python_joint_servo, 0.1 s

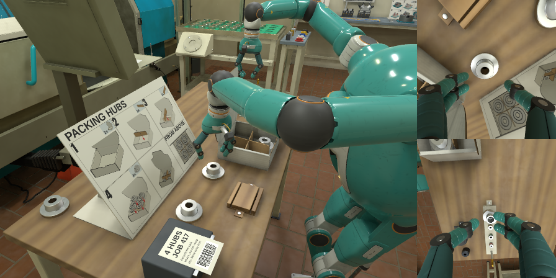R joints 115 91 -90 110 -70 88 -122, 424 -331 1061, 1 0 -100, 96 -28 1, 25, tips 0 -21 146, 12 20 147, -12 20 147. L joints 99 51 -79 94 -87 76 94, 522 96 943, 10 -11 -99, 86 50 3, 62, tips 0 40 146, 12 -39 147, -12 -39 147. Torso joints 464. Base. Camera 453 795 1422, 10 -85 -52, -99 -12 1
right.servo_j([2.001, 1.590, -1.569, 1.919, -1.226, 1.542, -2.134])
right.gripper.move(0.025)
right.move_thumb(0.000, -0.021, 0.146)
right.move_index(0.012, 0.020, 0.147)
right.move_middle(-0.012, 0.020, 0.147)
left.servo_j([1.724, 0.894, -1.385, 1.635, -1.525, 1.323, 1.634])
left.gripper.move(0.062)
left.move_thumb(0.000, 0.040, 0.146)
left.move_index(0.012, -0.039, 0.147)
left.move_middle(-0.012, -0.039, 0.147)
torso.move(0.464)
base.move(0.000, 0.000, 0.000)

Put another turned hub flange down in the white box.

right.move_thumb(0.000, -0.022, 0.146)
left.servo_j([1.700, 0.881, -1.403, 1.642, -1.558, 1.302, 1.659])
